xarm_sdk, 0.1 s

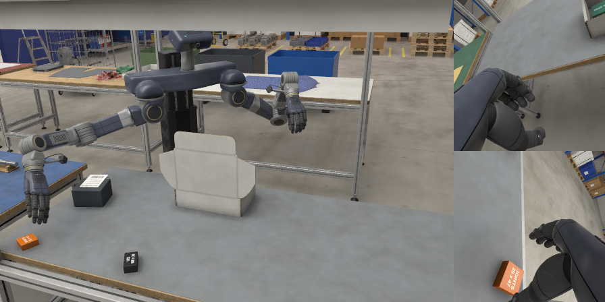R 359 -743 100, 6 -32 -95, 99 14 1, 96, tips 15 -10 124, 21 104 125, 4 104 125, -12 105 121, -27 100 105. L 381 326 193, 8 -4 -100, -90 42 -9, 41, tips 16 -19 124, 21 -75 125, 4 -74 125, -12 -75 122, -27 -77 109. Base. Camera 1730 -798 793, -80 47 -37, 51 86 -3
right.set_servo_cartesian([358.5, -742.9, 100.3, 179.2, 18.7, 97.7])
right.set_gripper_position(850)
right.move_thumb(14.5, -10.1, 123.6)
right.move_index(20.8, 103.6, 124.6)
right.move_middle(3.9, 104.3, 125.1)
right.move_ring(-12.5, 105.1, 121.3)
right.move_little(-26.9, 100.0, 104.5)
left.set_servo_cartesian([381.0, 326.4, 193.2, -174.9, 0.0, -114.9])
left.set_gripper_position(360)
left.move_thumb(15.5, -18.8, 123.7)
left.move_index(21.1, -74.7, 125.1)
left.move_middle(3.9, -74.1, 125.0)
left.move_ring(-12.1, -75.0, 121.6)
left.move_little(-27.3, -76.6, 109.5)
base.move(0.0, 0.0, 0.0)

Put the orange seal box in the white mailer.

right.set_servo_cartesian([349.8, -773.9, 93.4, 179.8, 21.7, 101.0])
right.move_thumb(14.6, -9.5, 124.0)
right.move_index(20.9, 103.7, 124.6)
right.move_middle(3.9, 104.0, 125.2)
right.move_ring(-12.4, 105.3, 121.3)
right.move_little(-27.7, 103.2, 102.6)
left.set_servo_cartesian([381.1, 326.3, 193.3, -174.9, -0.1, -114.9])
left.move_thumb(15.4, -18.8, 123.7)
left.move_index(21.1, -74.6, 125.0)
left.move_middle(4.5, -74.7, 125.1)
left.move_ring(-12.1, -75.1, 121.6)
left.move_little(-27.5, -76.4, 109.3)
base.move(0.0, -0.1, 0.0)
